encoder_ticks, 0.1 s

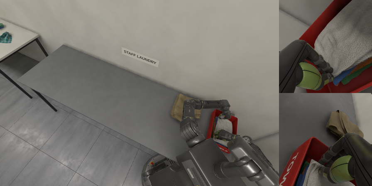R joints 77 8 -101 72 126 -51 -81, 412 121 86, 2 17 -98, -57 81 13, 0, tips 13 36 125, 20 51 125, 1 51 127, -12 47 122, -27 49 110. L joints 52 41 -50 78 67 -65 -29, 581 248 88, 3 16 -99, -63 77 11, 0, tips 15 -35 125, 21 -49 125, 7 -49 126, -12 -47 122, -28 -49 110. Torso joints 464. Base. Camera -389 146 1215, 28 48 -83, 91 -42 7
2930,2134,899,2871,3479,1462,1121,0,13,36,125,20,51,125,1,51,127,-12,47,122,-27,49,110,2638,2509,1481,2932,2816,1312,1714,0,15,-35,125,21,-49,125,7,-49,126,-12,-47,122,-28,-49,110,464,0,0,2048

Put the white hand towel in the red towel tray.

2925,2131,901,2867,3479,1461,1120,0,19,71,108,19,34,117,5,38,120,-12,47,122,-27,49,110,2636,2512,1480,2933,2813,1313,1714,0,20,-72,108,19,-31,117,5,-40,121,-12,-47,122,-28,-48,110,464,0,0,2048
